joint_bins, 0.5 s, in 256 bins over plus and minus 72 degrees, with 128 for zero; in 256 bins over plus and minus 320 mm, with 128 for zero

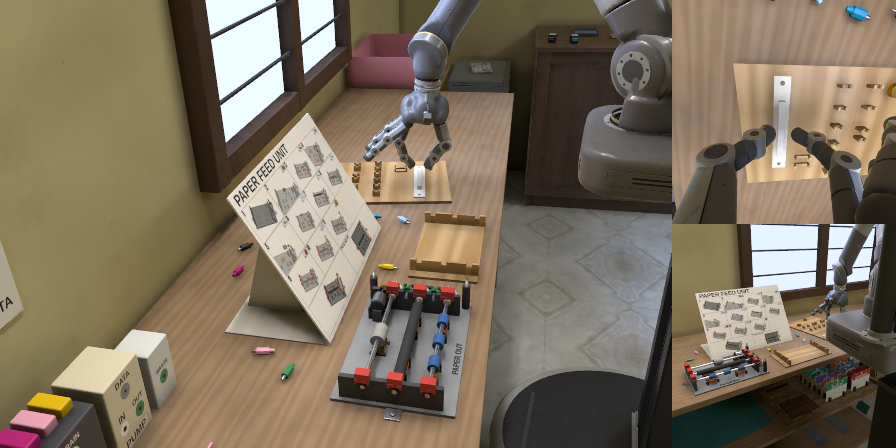R joints 38 36 20 115 -27 32 -29, 537 -167 75, 9 2 -100, 96 26 9, 20, tips 0 -23 176, 30 124 157, 0 20 178, -30 125 157. Torso joints 783. Base. Camera 146 1275 686, 35 -81 -46, -93 -37 -6

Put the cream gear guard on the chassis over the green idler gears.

126 133 125 127 127 122 131 34 128 128 128 128 128 128 128 128 128 128 128 128 128 128 128 128
